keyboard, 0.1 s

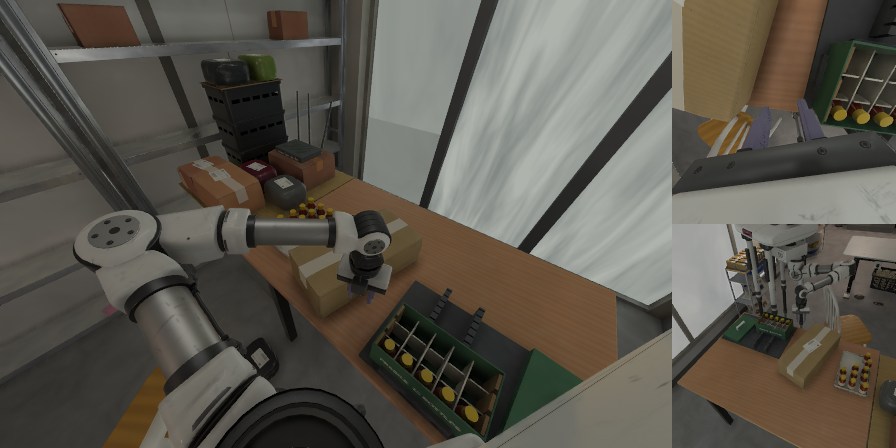R 61 505 303, 0 100 3, 93 1 -36, 37. Base. Head -21 41. Camera 668, 0 66 75, 100 0 0

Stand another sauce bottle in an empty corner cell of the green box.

> a16 w18 q2
